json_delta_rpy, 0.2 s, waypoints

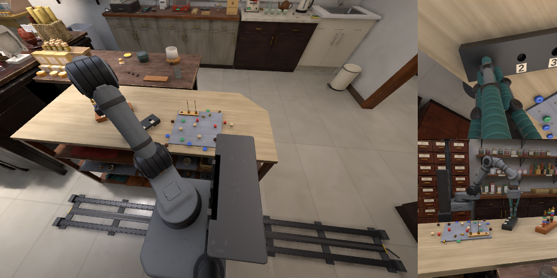R 443 -361 60, 1 0 -100, 0 -100 0, 15. Camera -53 96 661, 6 -59 -81, -100 -10 0

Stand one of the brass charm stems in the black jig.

{"arm": {"position": {"x": 0.0, "y": 0.0, "z": -5.0}, "grip": 0.06}}
